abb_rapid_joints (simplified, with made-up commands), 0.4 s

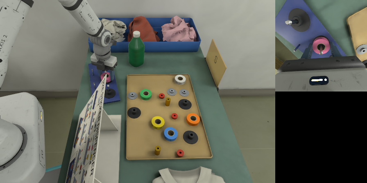R joints -39 44 109 0 27 -10, 457 319 35, 0 1 -100, 75 -66 0, 53. Torso joints 489. Base. Camera 365 -398 720, 22 62 -75, 95 -32 1
MoveAbsJ [-38.7,43.9,108.8,0.2,26.8,-10.5], v10, fine, tool0;
g_MoveTo 52.6;
Set_torso [488.6];
Set_base [0.0,0.0,0.0];

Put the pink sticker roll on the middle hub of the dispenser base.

MoveAbsJ [-38.8,44.7,108.8,0.1,26.2,-10.4], v20, fine, tool0;
g_MoveTo 47.8;
Set_base [0.2,0.0,0.0];
